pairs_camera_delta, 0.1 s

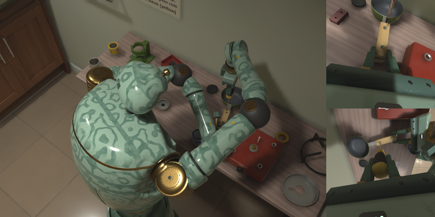R 274 -82 1381, 5 58 81, -44 74 -51, 28. L 258 75 1490, 34 -24 91, 92 29 -26, 25. Base. Camera 1308, -4 -59 -81

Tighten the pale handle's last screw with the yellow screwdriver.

R: position x=+0 y=+1 z=-2 rotation rx=-1.1 ry=-16.0 rz=-21.7 grip=-27 | L: position x=+0 y=+0 z=+1 rotation rx=+0.0 ry=-0.4 rz=+0.0 grip=-25
